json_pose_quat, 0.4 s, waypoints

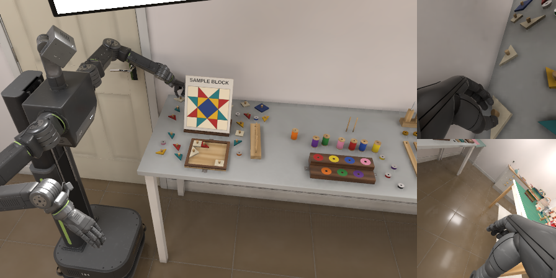R 356 -521 220, 0 0 -100, 98 -21 0, 81, tips 13 -10 103, 18 89 104, 3 90 105, -11 90 102, -24 88 86. L 401 581 37, 0 0 -100, -70 -71 0, 17, tips 12 -25 105, 20 -54 105, 5 -54 105, -8 -34 55, -18 -33 50. Base. Camera 845 -1132 1200, -12 75 -65, 99 15 -1
{"right": {"position": [0.356, -0.521, 0.220], "rotation": [0.000, -0.777, -0.630, 0.000], "gripper": 0.081, "thumb": [0.013, -0.010, 0.103], "index": [0.018, 0.089, 0.104], "middle": [0.003, 0.090, 0.105], "ring": [-0.011, 0.090, 0.102], "little": [-0.024, 0.088, 0.086]}, "left": {"position": [0.401, 0.581, 0.037], "rotation": [0.002, 0.924, -0.381, 0.000], "gripper": 0.017, "thumb": [0.012, -0.025, 0.105], "index": [0.020, -0.054, 0.105], "middle": [0.005, -0.054, 0.105], "ring": [-0.008, -0.034, 0.055], "little": [-0.018, -0.033, 0.050]}, "base": [0.000, 0.000, 0.000]}

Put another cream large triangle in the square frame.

{"left": {"position": [0.401, 0.581, 0.021], "rotation": [0.002, 0.924, -0.381, 0.001], "index": [0.020, -0.053, 0.106], "middle": [0.005, -0.055, 0.106], "little": [-0.018, -0.033, 0.049]}}
